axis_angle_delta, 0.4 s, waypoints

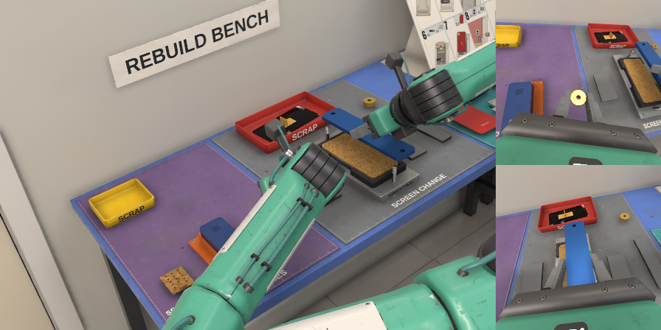R 582 -4 86, 75 1 -66, 1 -100 0, 49. L 532 246 88, 69 -22 -68, -29 -96 1, 28. Base. Camera -119 690 719, 70 -41 -58, -56 -82 -11

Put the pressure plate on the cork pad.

right position: -0.1 2.0 -0.9; rotation: 0.45 -0.64 -0.63 0.7; gripper: 3.9
left position: 0.0 0.0 0.0; gripper: 0.0
base: 0.0 0.0 0.0
